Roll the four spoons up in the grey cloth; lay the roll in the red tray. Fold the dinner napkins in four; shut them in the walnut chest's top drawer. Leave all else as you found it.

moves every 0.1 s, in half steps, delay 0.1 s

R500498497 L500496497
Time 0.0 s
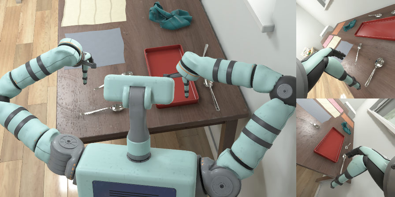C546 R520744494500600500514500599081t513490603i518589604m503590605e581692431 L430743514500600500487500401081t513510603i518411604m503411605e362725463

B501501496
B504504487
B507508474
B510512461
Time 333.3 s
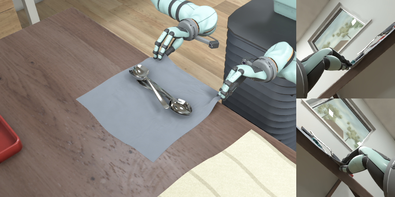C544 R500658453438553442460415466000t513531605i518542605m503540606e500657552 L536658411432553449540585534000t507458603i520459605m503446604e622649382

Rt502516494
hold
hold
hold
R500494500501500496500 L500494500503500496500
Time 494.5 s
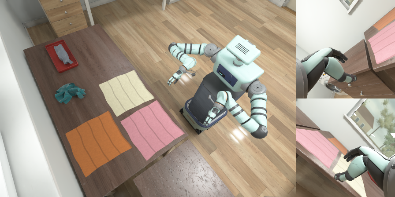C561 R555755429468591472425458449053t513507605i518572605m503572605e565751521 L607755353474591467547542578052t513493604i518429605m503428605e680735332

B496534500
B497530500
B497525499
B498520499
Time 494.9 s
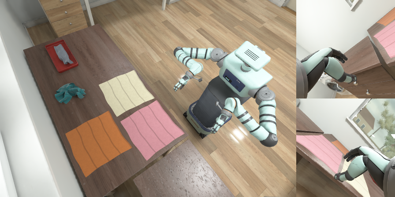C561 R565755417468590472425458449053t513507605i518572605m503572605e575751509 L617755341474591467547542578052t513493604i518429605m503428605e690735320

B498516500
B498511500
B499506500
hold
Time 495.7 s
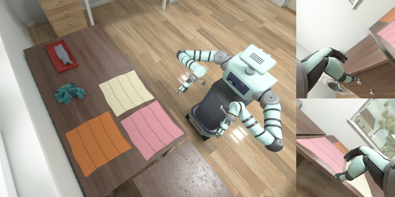C561 R570756412468591472425458449053t513507605i518572605m503572605e580751503 L622756335473590466547543577053t513493604i518428605m503428605e695736313

L518530481484516500500
L519538477480520501500
L523542476478524503500
L525544476476524503500
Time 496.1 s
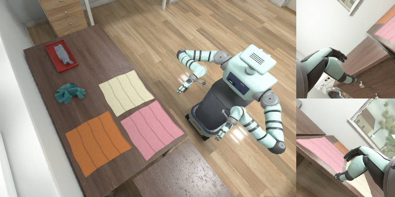C561 R570755412468591472425458449053t513507605i518572605m503572605e580751503 L625762331469586459556551565059t513497604i518425605m503425605e705743312

L525544474474524502500
L524546472474526502500
L522546472476526501500
L523544474476526501500
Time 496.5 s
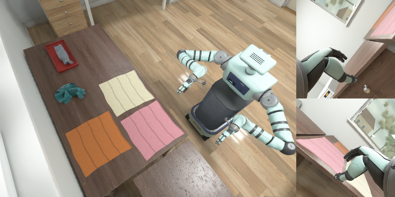C561 R570755412468591472425458449053t513507605i518572605m503572605e580751503 L630773324459577451565562543060t513497604i518425605m503425605e722742311

L523544474476526501500
L520542473476524501500
L516540474475522500500e524494505
L511538477473522498500e513500503
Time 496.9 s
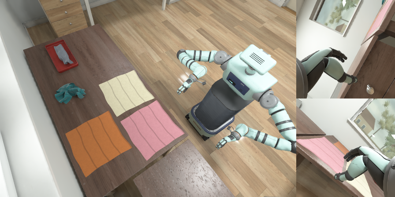C561 R570755412468591472425458449053t513507605i518572605m503572605e580751503 L634783318449567446571568517060t513497604i518425605m503425605e734740312

L507536478471522498500e506504501
L505536476472520496500e504512501
L503534477472520496500e500512500
L503532477470520497500e494512499
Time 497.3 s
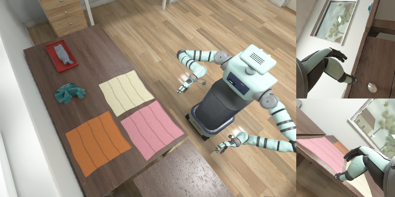C561 R570755412468591472425458449053t513507605i518572605m503572605e580751503 L636792312441556442573567491060t513497604i518425605m503425605e736741313

L503532477470518495500e494518499
L501534477470518495500e494520499
L501534477472520494500
L503532477472520494500
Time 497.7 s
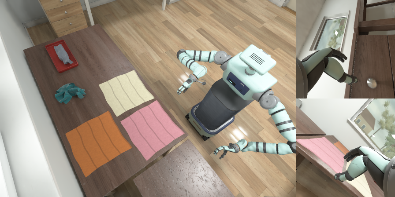C561 R570755412468591472425458449053t513507605i518572605m503572605e580751503 L636800306434545439572560465060t513497604i518425605m503425605e736744313

L503534479470518497500
L503534477470518497500
L503534477472518494500
L503528479476516495500
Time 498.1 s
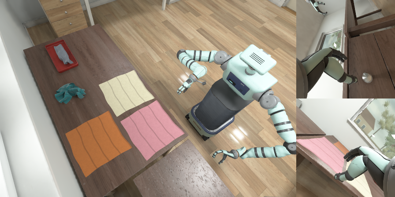C561 R570755412468591472425458449053t513507605i518572605m503572605e580751503 L636808301427533441567547443060t513497604i518425605m503425605e733748313

L503524485481514496500
L502514489485510497500
L501508494489506498500
hold
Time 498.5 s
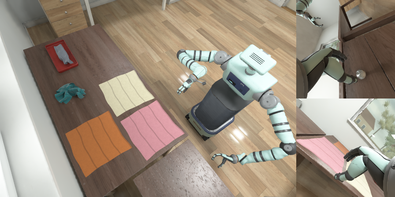C561 R570755411468591472425458449053t513507605i518572605m503572605e580751503 L636814297421527445562535429060t513497604i518425605m503425605e730751313

hold
hold
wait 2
L500496500
hold
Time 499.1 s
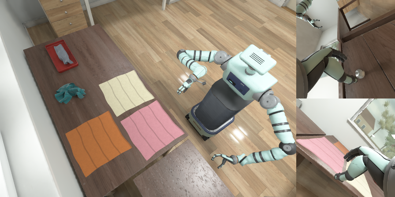C561 R570755412468591472425458449053t513507605i518572605m503572605e580751503 L636814296421526445561533428060t513497604i518425605m503425605e730752313

hold
hold
L495498497t500495500i500505500m500505500
L490502490498500500500i500503500m500502500
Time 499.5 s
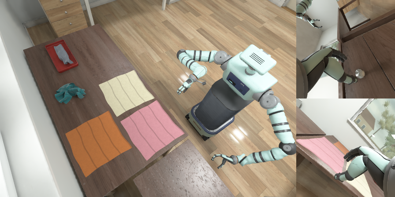C561 R570755412468591472425458449053t513507605i518572605m503572605e580751503 L636815296421526445561533428060t513497604i518425605m503425605e730752313

L481508482499500502500t500498500m500502500
L476514477499500502500t500498500i500502500m500501500
L472514476497500503500t500494500i500505500m500503500
L472510476t500499500i500501500m500501500
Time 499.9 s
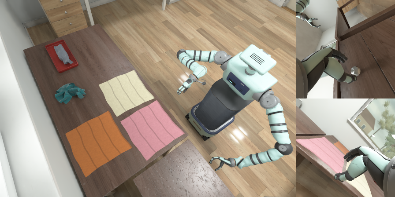C561 R570755411468591472425458449053t513507605i518572605m503572605e580751503 L631817291420524445560533428052t513493604i518429605m503428605e726756313

L472506478m500501500
L473502482
L476500483
L480498486
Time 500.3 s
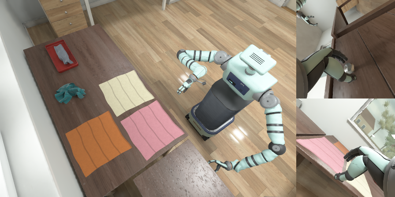C561 R570755411468591472425458449053t513507605i518572605m503572605e580751503 L625819286420523445560533427050t513492604i518429605m503429605e719760314

L486498491
L490496494
hold
hold
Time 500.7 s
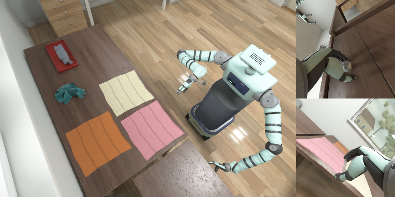C561 R570755412468591472425458449053t513507605i518572605m503572605e580751503 L621820284420523444560533427050t513492604i518429605m503429605e715762315

hold
Lt500495500i500505500m500505500
hold
Lt500495500i500505500m500505500
Lt500496500i500505500m500505500
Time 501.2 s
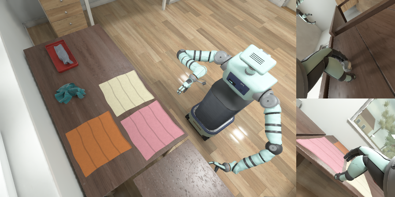C561 R570755412468591472425458449053t513507605i518572605m503572605e580751503 L622820284420523444560533427043t513488605i518433605m504433605e715762315

Lt500496500i500505500m500505500
Lt500496500i500505500m500505500
Lt500496500i500505500m500505500
Lt500496500i500505500m500504500
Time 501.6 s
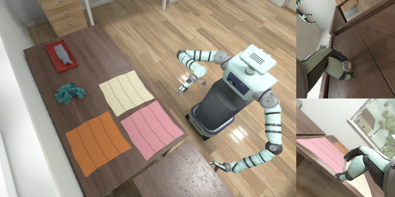C561 R570755412468591472425458449053t513507605i518572605m503572605e580751503 L622820284420523444560533427033t513484605i518439605m504439605e715762315

Lt500496500i500505500m500504500
Lt500496500i500499500m500504500
Lt500495500m500504500
Lt500495500m500504500
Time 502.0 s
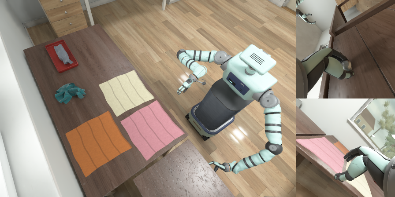C561 R570755412468591472425458449053t513507605i518572605m503572605e580751503 L621820284420523444560533427025t513480605i518441606m504444605e715762315

Lt499500500m500505500
hold
Lt500498499i500501500m500499500
Lt501485496i500509498m500502498
Lt502478494i500513497m500505498
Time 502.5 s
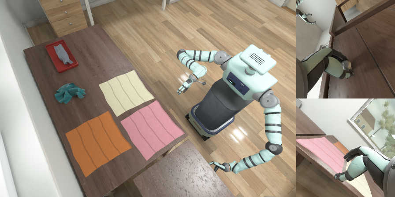C561 R570755412468591472425458449053t513507605i518572605m503572605e580751503 L621820284420523444560533427024t513479605i518439605m504447605e715762315

Lt501482495i500510497m500505498
Lt502481494i499511497m500506498
Lt502478492i499513496m500507497
Lt502475490i499515496m501508497
Lt503472488i499517495m501509496
Lt503470486i499518494m501510496
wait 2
Lt503470486m500509496
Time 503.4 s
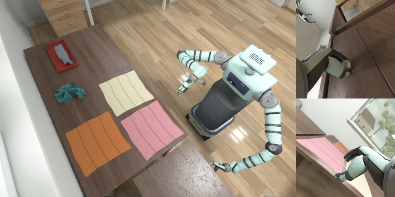C561 R570755411468591472425458449053t513507605i518572605m503572605e580751503 L621820283420523444560533427017t514475604i518443605m504448604e715762315

L506494507
L509494510
L513494513
L521494518
L528494524
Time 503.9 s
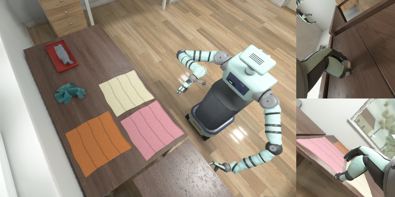C561 R570756411468591472425458449053t513507605i518572605m503572605e580751503 L622820284420523444561533428017t513475604i518443605m503448605e715762315

L538494530
L543494535
L547494536
L550494538
